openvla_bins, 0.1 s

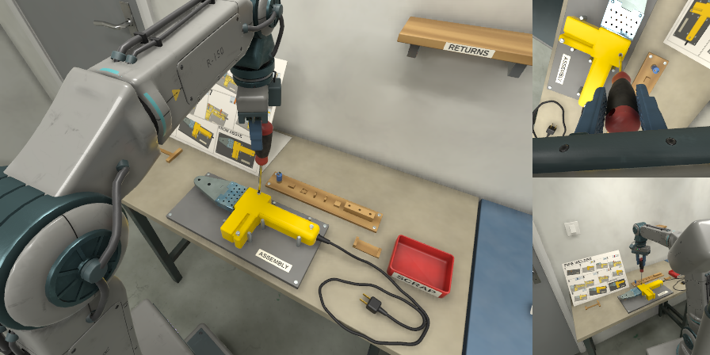R -17 -78 545, 3 67 74, 2 -74 67, 32. Camera 567, -3 -67 -74

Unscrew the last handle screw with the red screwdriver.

127 128 128 127 98 95 53
